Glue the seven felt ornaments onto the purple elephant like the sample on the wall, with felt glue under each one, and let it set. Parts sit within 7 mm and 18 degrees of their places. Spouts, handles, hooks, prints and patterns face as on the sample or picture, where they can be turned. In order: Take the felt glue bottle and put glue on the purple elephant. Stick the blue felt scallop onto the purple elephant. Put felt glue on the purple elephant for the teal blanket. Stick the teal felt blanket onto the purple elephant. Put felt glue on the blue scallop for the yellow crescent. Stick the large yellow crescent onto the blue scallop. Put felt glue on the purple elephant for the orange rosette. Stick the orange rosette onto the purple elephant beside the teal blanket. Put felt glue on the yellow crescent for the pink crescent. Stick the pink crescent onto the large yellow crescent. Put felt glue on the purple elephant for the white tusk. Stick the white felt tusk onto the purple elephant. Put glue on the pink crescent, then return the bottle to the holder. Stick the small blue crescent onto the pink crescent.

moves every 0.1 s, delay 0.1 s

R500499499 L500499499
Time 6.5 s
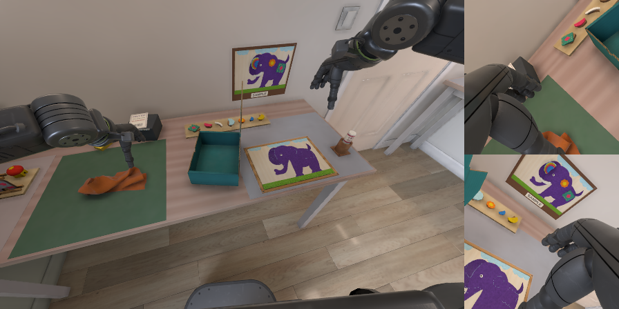C548 R554554348500600500493500600081t513490603i518589604m503590605r489590602l476588586e609519271 L429587329500600500507500400081t513510603i518411604m503410605r489410602l476412586e373539256 E496548

R500498499 L500498499
R500494499e499494501 L500494499e500494501
R500488499e500488501 L500488499e500488501
R500480499e500480501 L500480499e500480501
R500473498e500474501 L500473499e500474501
R500467498e499470501 L500467499e501470501
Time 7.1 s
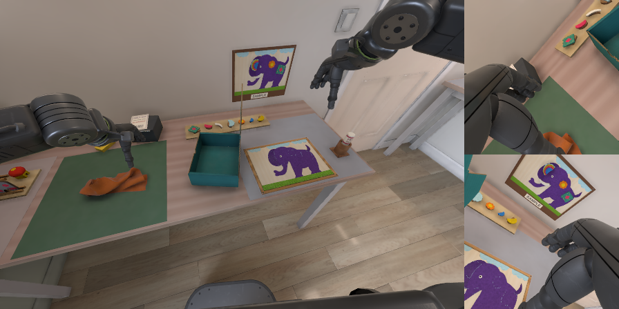C548 R554554348500600500492500600081t513490603i518589604m503590605r489590602l476588586e609519271 L429587329500600500507500400081t513510603i518411604m503410605r489410602l476412586e373539256 E496548

R500463498e498468500 L500463499e501468501
R500467499e498470501 L500466499e501470501
R500469499e499471501 L500469499e501471501
R500471499e499472501 L500471499e500472501
R500472499e500472501 L500473499e500472501
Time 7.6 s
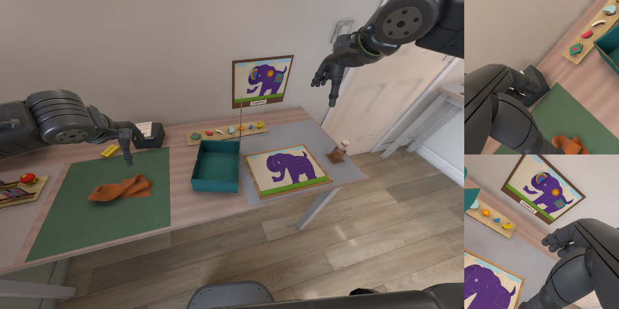C548 R554552348500600500492500600081t513490603i518589604m503590605r489590602l476588586e609518271 L429585329500600500507500400081t513510603i518411604m503410605r489410602l476412586e373538256 E496548

R500470499e499471501 L500470499e500471501
R500471499e500471501 L500471498e500471501
R500470499e499470501 L501470498e500470501
R500471499e500471501 L501471498e500471501
R501470499e499470501 L500470499e501470501
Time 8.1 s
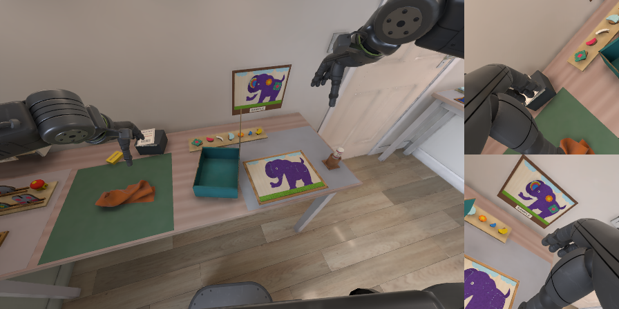C548 R554552348500600500492500600081t513490603i518589604m503590605r489590602l476588586e609518271 L429585329500600500507500400081t513510603i518411604m503410605r489410602l476412586e373538255 E496548

R501470499e499471501 L500470499e500471501
R501471498e500471500 L500471499e500471501
R500471498e500471501 L500471499e500471501
R500470498e499470501 L500470499e500470501
R500471499e499470501 L500471499e500471501
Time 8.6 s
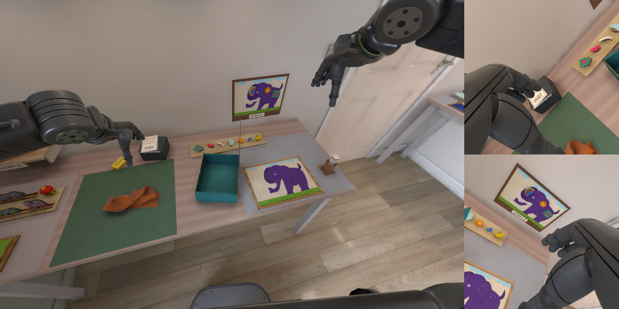C548 R554552348500600500492500600081t513490603i518589604m503590605r489590602l476588586e609518271 L429585329500600500507500400081t513510603i518411604m503410605r489410602l476412586e373538255 E496548

R500473499e499471501 L500473499e500471501
R500478499e500473501 L500478499e500473502
R500484499e500480501 L500484499e500480501
hold
hold
